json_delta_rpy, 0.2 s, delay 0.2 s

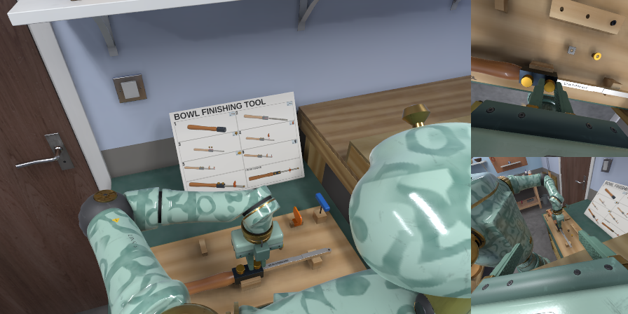R 310 -270 1268, 1 91 -40, 100 1 4, 110. L 370 131 947, 0 0 -100, 21 -98 0, 20. Base. Camera -77 180 1664, 77 -2 -64, -5 -100 -3

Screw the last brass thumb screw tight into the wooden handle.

{"left": {"rotation": {"roll": 0.0, "pitch": 0.0, "yaw": -23.8}, "grip": 0.00}}
